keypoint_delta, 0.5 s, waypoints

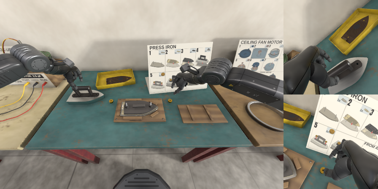R 180 369 384, -30 95 -1, -3 0 100, 19, tips 15 23 125, 15 71 125, 6 43 74, -10 41 66, -21 39 59. L -354 348 412, 0 100 0, 1 0 -100, 32, tips 15 -14 125, 15 -79 125, 6 -44 74, -10 -40 66, -21 -39 60. Base. Head 0 37. Camera 480, 0 73 68, 100 0 0

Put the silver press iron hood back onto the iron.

R500500500t500499500i499500500m500500500r500500499l501499499 L498535500501501506497500497t500500500i500500500m500500500r500500500l500500500 B500500500
